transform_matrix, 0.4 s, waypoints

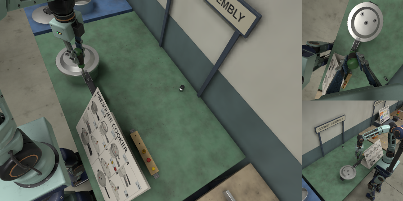R 306 311 1170, 0 0 -100, 78 63 0, 30. Base. Camera 246 -271 1767, 32 39 -86, 86 -49 10
matrix: -0.632 0.775 -0.005 0.306 0.775 0.632 0.001 0.311 0.004 -0.003 -1.000 1.170; gripper: 0.030
base: 0.000 0.000 0.000

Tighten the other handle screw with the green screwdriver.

matrix: -0.963 0.270 -0.002 0.305 0.270 0.963 0.002 0.310 0.002 0.001 -1.000 1.165; gripper: 0.021
